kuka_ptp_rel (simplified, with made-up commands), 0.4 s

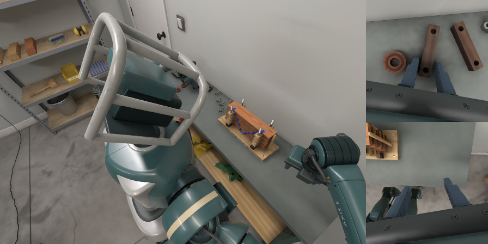R joints 117 74 -93 128 -80 91 39, 376 -278 218, 25 7 -97, 26 -97 0, 64. L joints 80 80 -96 86 -80 45 -20, 507 486 22, 47 -17 -86, -35 -94 0, 32. Torso joints 404. Base. Camera 6 -294 750, 27 59 -76, 84 -53 -11

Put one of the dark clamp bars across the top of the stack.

L: PTP_REL {A1 -0.38, A2 -0.16, A3 -0.12, A4 -0.17, A5 0.16, A6 -0.49, A7 -0.20}
L: GRIP(0.0)
